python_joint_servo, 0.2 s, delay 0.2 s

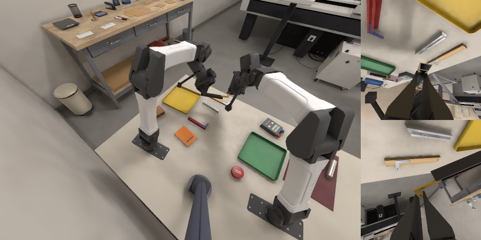R joints 40 33 67 38 96 26, 481 55 130, 57 35 -74, -27 94 23, 9. L joints 10 12 92 59 56 -61, 422 174 127, 15 -59 -80, 97 25 0, 12. Camera -98 35 633, 49 27 -83, 49 -87 0
right.servo_j([0.698, 0.584, 1.169, 0.661, 1.675, 0.460])
right.gripper.move(0.009)
left.servo_j([0.173, 0.218, 1.604, 1.023, 0.986, -1.057])
left.gripper.move(0.012)

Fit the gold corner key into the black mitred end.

right.servo_j([0.702, 0.584, 1.169, 0.660, 1.668, 0.469])
right.gripper.move(0.000)
left.servo_j([0.165, 0.218, 1.604, 1.026, 0.979, -1.056])
left.gripper.move(0.002)
